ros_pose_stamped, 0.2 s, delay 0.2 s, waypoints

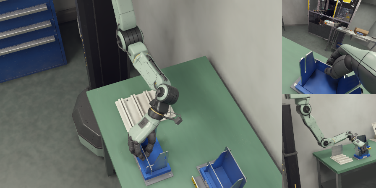R 720 -99 77, 37 -6 -93, 10 -99 10, 1, tips 20 46 149, 27 67 150, 5 65 150, -17 63 145. Camera 1342 -367 1442, -54 22 -82, 36 93 1
pose: {position: {x: 0.7197, y: -0.0989, z: 0.0771}, orientation: {x: 0.980, y: 0.058, z: 0.184, w: 0.043}}
gripper: {position: 0.0008}
thumb: {thumb_x: 0.0196, thumb_y: 0.0460, thumb_z: 0.1486}
index: {index_x: 0.0274, index_y: 0.0670, index_z: 0.1501}
middle: {middle_x: 0.0050, middle_y: 0.0648, middle_z: 0.1500}
ring: {ring_x: -0.0166, ring_y: 0.0626, ring_z: 0.1449}

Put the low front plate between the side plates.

pose: {position: {x: 0.7198, y: -0.0992, z: 0.0758}, orientation: {x: 0.980, y: 0.058, z: 0.185, w: 0.038}}
gripper: {position: 0.0125}
thumb: {thumb_x: 0.0195, thumb_y: 0.0385, thumb_z: 0.1486}
index: {index_x: 0.0274, index_y: 0.0747, index_z: 0.1501}
middle: {middle_x: 0.0049, middle_y: 0.0733, middle_z: 0.1500}
ring: {ring_x: -0.0166, ring_y: 0.0726, ring_z: 0.1450}
